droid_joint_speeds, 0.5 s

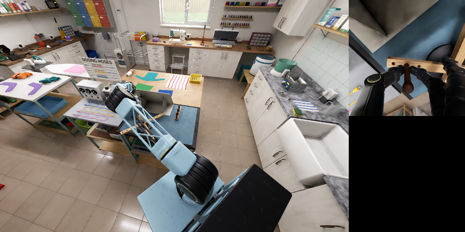R joints -14 71 -40 59 43 65 155, 926 -56 109, -3 1 -100, -100 -1 3, 8, tips 0 -17 175, 30 94 177, 0 15 178, -30 94 176. Torso joints 656. Base. Camera 4 155 947, 54 -41 -73, -61 -79 0

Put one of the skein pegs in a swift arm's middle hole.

[0.00, 0.01, 0.00, 0.00, 0.00, -0.01, 0.00, 1.00, 0.000, -0.009, 0.005, 0.000, 0.000, 0.000, 0.000, 0.017, 0.006, 0.000, 0.000, 0.000, 0.000, 0.000, 0.000, 0.000]
